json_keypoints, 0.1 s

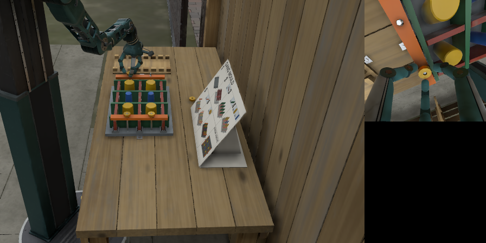R 44 487 109, -8 -19 -98, -36 -91 21, 38, tips 0 -28 153, 24 14 153, -24 14 152. Base. Camera 973 -993 1054, -32 75 -58, 90 42 5
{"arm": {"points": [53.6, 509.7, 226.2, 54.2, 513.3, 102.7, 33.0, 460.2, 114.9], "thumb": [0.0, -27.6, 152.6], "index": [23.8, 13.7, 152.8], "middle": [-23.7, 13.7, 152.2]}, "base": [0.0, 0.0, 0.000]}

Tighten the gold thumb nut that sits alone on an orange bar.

{"arm": {"points": [54.9, 509.0, 226.1, 51.5, 504.0, 104.7, 34.4, 469.9, 112.8], "thumb": [0.0, -19.3, 152.6], "index": [17.1, 10.1, 152.3], "middle": [-17.5, 10.1, 152.2]}}
